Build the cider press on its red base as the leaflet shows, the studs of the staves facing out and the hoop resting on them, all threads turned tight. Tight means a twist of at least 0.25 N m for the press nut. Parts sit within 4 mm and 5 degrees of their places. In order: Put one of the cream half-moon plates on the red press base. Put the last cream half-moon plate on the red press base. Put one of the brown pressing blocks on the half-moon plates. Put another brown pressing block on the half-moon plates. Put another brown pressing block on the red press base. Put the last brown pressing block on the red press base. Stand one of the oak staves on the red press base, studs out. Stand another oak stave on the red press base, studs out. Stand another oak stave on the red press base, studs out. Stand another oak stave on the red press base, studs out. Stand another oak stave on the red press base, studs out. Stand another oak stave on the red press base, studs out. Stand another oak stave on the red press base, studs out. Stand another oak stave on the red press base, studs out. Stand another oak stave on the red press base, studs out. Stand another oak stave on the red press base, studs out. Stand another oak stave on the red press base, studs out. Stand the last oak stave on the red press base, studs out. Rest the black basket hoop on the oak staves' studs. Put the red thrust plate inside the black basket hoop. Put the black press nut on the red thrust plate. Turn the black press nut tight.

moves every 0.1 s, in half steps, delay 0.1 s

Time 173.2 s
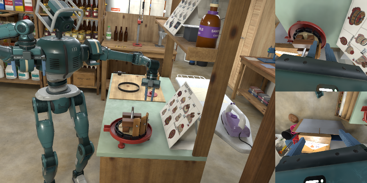C524 R384602496500600500594500533110e313570499 L531652559496595469598499483027e511613644

L511500631513496500500
L511500631513496500500
L513500630514496498500
L513502630514494498503
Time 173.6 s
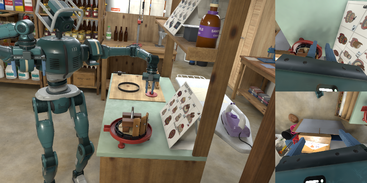C524 R384602496500600500594500533110e313570499 L533652587498597478599499486027e503604665

L511502631513494500500e445454569
L511500631513496500500e443460562
L513498630514496498500e445466554
L513500630514494498500
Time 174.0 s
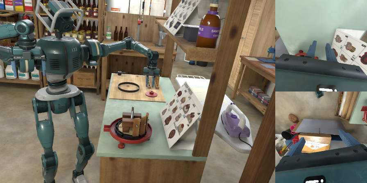C524 R384602496500600500594500533110e313570499 L536652615499599487599499489030e491594680

L511500631513494500500
L511500631514496501500
L513500630514496498503
L513500630514496498500e456484525
